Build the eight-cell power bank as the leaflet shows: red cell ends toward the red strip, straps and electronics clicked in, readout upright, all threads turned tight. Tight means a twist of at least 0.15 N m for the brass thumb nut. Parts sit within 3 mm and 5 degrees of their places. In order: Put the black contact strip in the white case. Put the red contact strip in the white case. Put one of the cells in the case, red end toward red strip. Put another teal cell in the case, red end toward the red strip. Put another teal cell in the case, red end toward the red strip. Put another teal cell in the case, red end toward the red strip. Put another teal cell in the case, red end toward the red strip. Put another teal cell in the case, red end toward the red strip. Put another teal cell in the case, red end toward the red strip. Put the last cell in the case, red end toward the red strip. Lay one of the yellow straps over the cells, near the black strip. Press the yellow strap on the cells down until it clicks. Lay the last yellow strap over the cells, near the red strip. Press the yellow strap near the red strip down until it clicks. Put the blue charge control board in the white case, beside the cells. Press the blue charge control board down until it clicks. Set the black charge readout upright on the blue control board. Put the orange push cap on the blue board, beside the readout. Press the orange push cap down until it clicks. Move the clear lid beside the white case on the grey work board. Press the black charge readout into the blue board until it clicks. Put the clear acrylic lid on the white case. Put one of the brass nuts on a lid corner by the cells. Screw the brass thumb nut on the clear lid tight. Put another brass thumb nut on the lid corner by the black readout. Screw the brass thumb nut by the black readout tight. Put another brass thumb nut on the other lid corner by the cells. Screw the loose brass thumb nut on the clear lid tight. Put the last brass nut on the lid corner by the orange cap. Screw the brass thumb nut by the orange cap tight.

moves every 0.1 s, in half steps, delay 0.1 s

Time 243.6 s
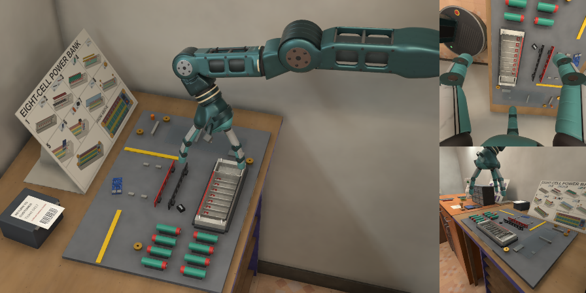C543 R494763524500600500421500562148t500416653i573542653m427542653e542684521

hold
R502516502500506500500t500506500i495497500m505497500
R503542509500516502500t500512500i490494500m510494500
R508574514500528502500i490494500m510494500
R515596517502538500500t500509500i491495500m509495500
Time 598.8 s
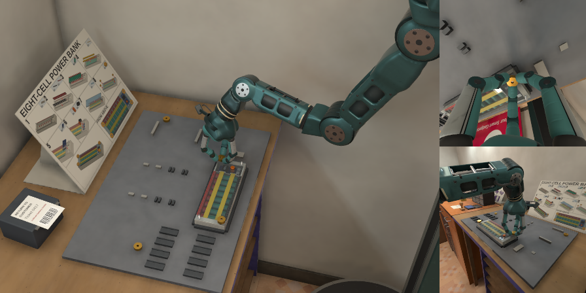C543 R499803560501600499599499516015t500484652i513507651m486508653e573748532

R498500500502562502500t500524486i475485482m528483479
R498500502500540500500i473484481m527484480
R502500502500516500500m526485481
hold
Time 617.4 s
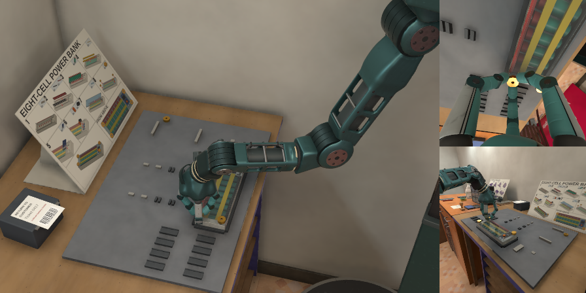C543 R484803507500600499582499443016t500483652i514508651m486508651e564748512

R498500498502622500500i487496494m512495494
R498500498500624498500i487496494m512494494
R498500498500624498500i487495493m512495494
R498500498500624498500i487495493m512495494
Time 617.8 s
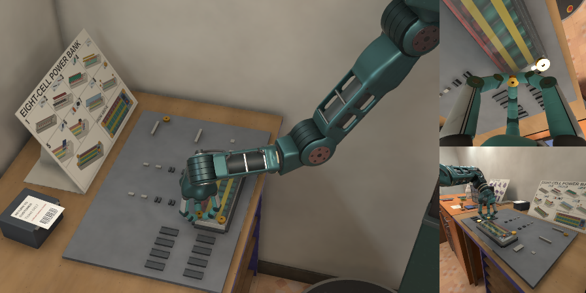C543 R484803507500600499509499400016t500483652i514508651m486508651e551741507

R498500498500624498500i487495493m512495494
R496500497498624500500t500508496i487496494m512495494
R496500497498624500500i487496494m512495494
R498500498498622500500i487496494m512495494
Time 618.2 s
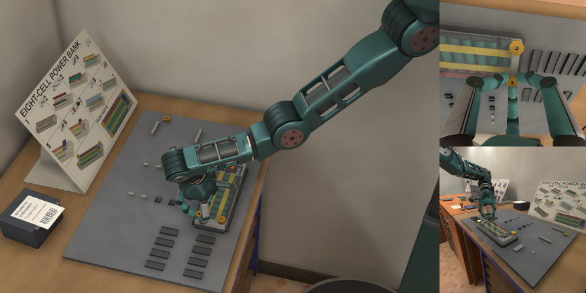C543 R484803506499600500428499430016t500483652i514508651m486508651e535727506

R498498500498618500500i487496494m512495494
R498498500498610500500i487496494m512494494
R496500499498608500500i487496494m512494494
R496500499496614499500i487496494m512494494
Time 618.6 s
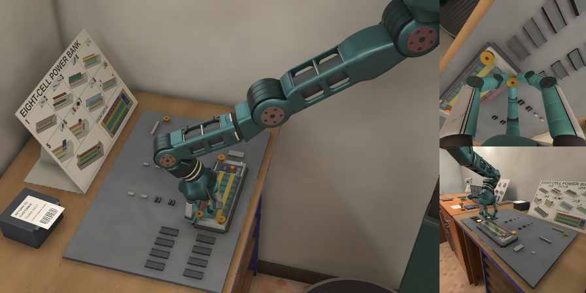C543 R484803506500600502400499505016t500483651i514508651m486508651e526715512

R498500500496622501500i488496494m512494494
R498500500498624502500i488496494m512494494
R498500500498624502500i488496494m512494493
R498500500498624502500i488496494m513494493
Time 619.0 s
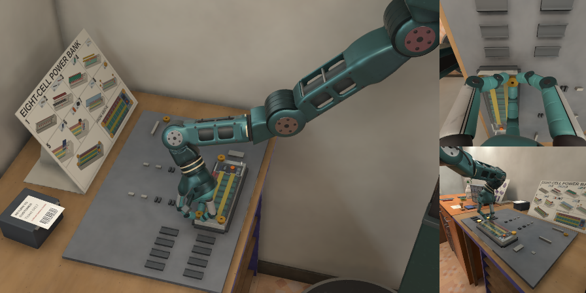C543 R484803506500600501439499579016t500483651i513508651m486508651e536729519

R500500500498624502500i488496494m513494493
R500500500500622500500i488496494m513493493
R500500500500622500500i488496494m513493493
R502500500500622500500i488496494m513493493
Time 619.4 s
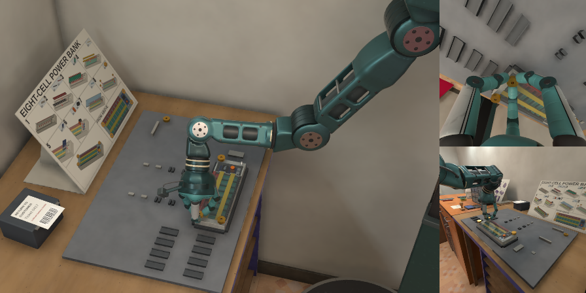C543 R484803507501600501523499597016t500484651i513508651m485508651e552742521

R502500500500622502500i488497494m513493493
R502500498500616502500i488497494m513493493
R500500498500600502500i488497494m513493493
R500500498500558500500i487497494m513493493
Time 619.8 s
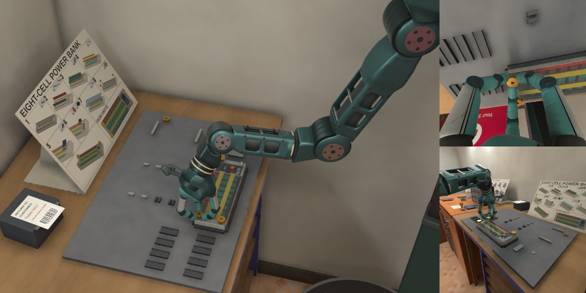C543 R484803507500600500588500547016t500484651i514508651m486508651e565749519

Ri487496494m513493493
Ri487496494m513493493
R500498498500500500500i487496494m513493493
Rt500507497i487496494m513493493
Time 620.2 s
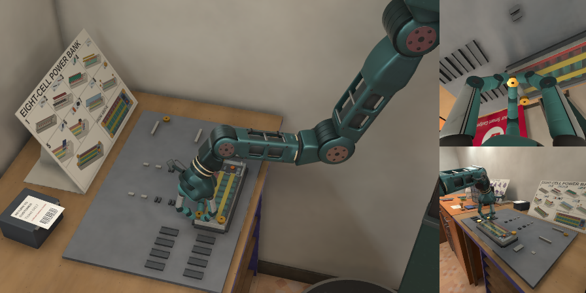C543 R484803507500600500595500532016t500484651i514508651m486508651e567750517

Ri487496494m513493493
R500500498500496500500t500504498i491498496m509495496
R500500498500486500500t500501499i498499499m502499499
R500498500500466500500t500499500i501500500m499500500
R500498500502430498500t500499500i501501500m499501500
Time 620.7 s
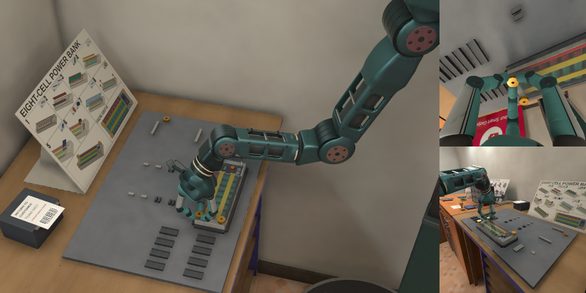C543 R484803507500600499593500536017t500483651i514508651m486508651e567750518

R500500500502398498500t500498500i501501500m498501500
R498500502500382500500t500499500
R498500502498378500500
R498500502498376500500
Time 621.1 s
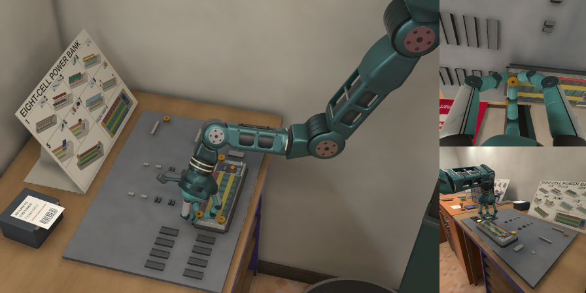C543 R484803506500600501554499584021t500481651i517510652m484509651e559747520

R498500500498378500500i501500500
R498498500498378500500t500499500
R500498500500378500500i502501500m499501500
R500498500500376500500t500498501
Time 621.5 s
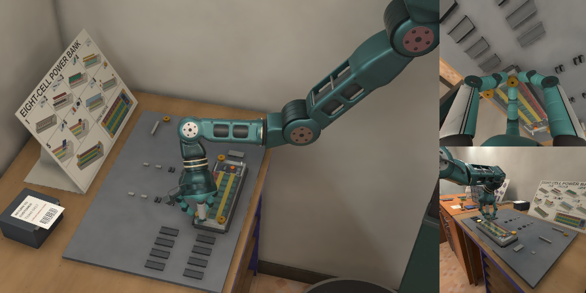C543 R484803507500600500469500595022t500481651i517510652m483510652e544737521

R500500498500376500500m499501501
R500498498500376500500
R502500498500380500500m499501501
R502498498500386500500t500499500e462438459
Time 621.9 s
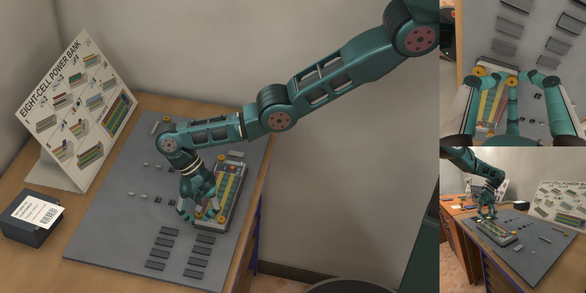C543 R484803507499600500406499535026t500479652i518511652m482511652e529721516

R502498498500392498500e488476461
R502500498502390498500i501500501
R502502500502384500500
R502502500500380500500
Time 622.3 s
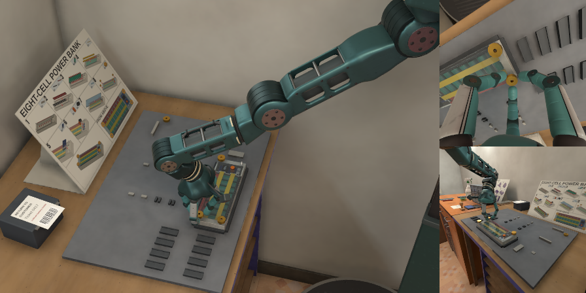C543 R484803506500600499410500457027t500478652i518511652m481511653e527717509

R502500500500378500500
R502500500502378500500
R504502501502378500500
R504502501500378500500
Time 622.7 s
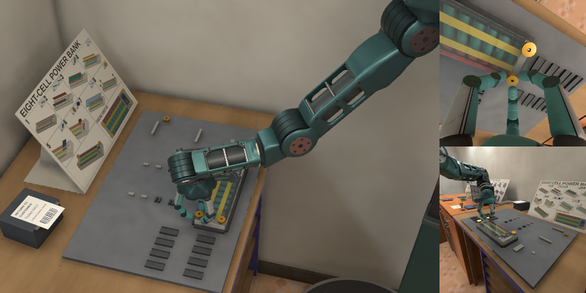C543 R484803506500600499475499403027t500478652i519511653m481511653e542734506

R504500501500376500500
R502500500500378502500
R502500502500378502500
R502500502500380502500
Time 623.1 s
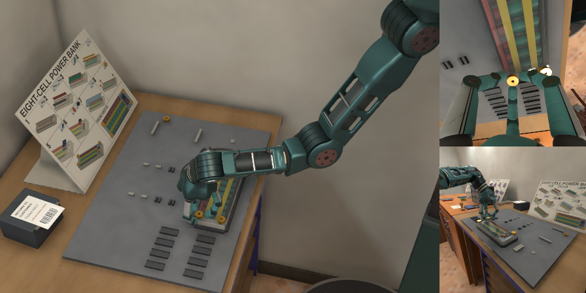C543 R484803506501600500560499420027t500478652i519511653m481511653e558745509

R500500502500384502500
R498500502500412502500
R498500502500456502500
hold
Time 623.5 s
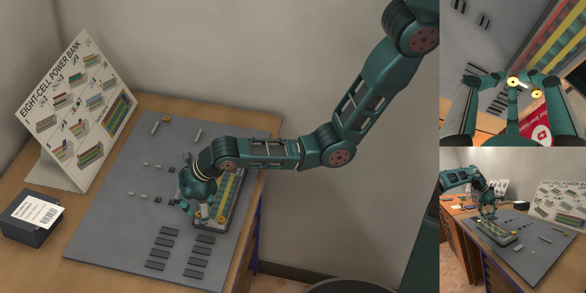C543 R484803506500600500599500485027t500478652i519511653m481511653e566750515

hold
hold
R500500500500502500500t500505500i495497500m504497500
R500500500500506500500t500510500
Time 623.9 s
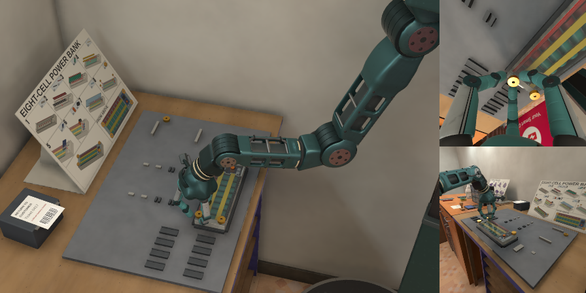C543 R484803506500600500600500491027t500478652i519511653m481511653e567750515

R500500500500512500500t500505500i495497500m505497500
R500500500500526498500t500505500i494497499m505497500
R502502500500560498500t500502499i495497498m504497498
R502502500500596498500t500507497i490494495m509495495
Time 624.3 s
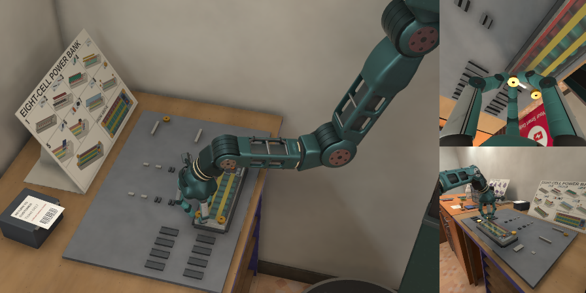C543 R484803506500600500598500481018t500484653i516509654m484509653e566750514

R500502498500614500500t500511494i486492491m513492491
R500500498502622500500t500512494
R500500498500624500500i486492492
R500498498500624500500m512493493
